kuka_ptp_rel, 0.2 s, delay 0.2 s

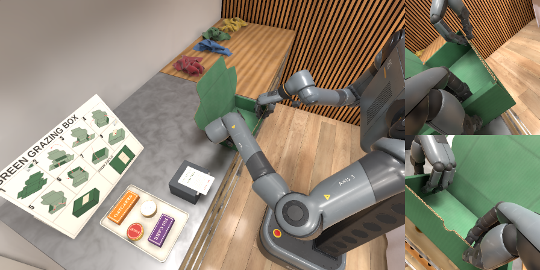R joints 0 26 -43 132 -6 -85 41, 432 -83 904, 1 0 -100, 99 15 1, 2, tips 17 38 124, 24 58 125, 6 54 125, -13 50 121. L joints 34 47 -45 100 91 -62 -55, 508 80 851, -1 -11 -99, 5 99 -11, 4, tips 17 -35 122, 24 -55 124, 6 -57 123, -14 -58 120. Torso joints 694. Base. Camera 356 658 1555, 30 -59 -75, -89 -45 -1

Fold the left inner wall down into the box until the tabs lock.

R: PTP_REL {A1 4.61, A2 -3.85, A3 -1.92, A4 -2.90, A5 0.66, A6 -2.31, A7 -0.16}
R: GRIP(25.7)
R: SET_thumb({thumb_x -0.2, thumb_y -7.1, thumb_z -0.2})
R: SET_index({index_x 0.7, index_y 6.1, index_z -0.2})
R: SET_middle({middle_x 0.0, middle_y 7.5, middle_z -0.1})
R: SET_ring({ring_x -0.6, ring_y 5.5, ring_z 0.0})
L: PTP_REL {A1 0.71, A2 -0.64, A3 -0.12, A4 -1.01, A5 -0.44, A6 -0.20, A7 0.68}
L: GRIP(0.1)
L: SET_index({index_x 0.6, index_y -0.8, index_z 1.2})
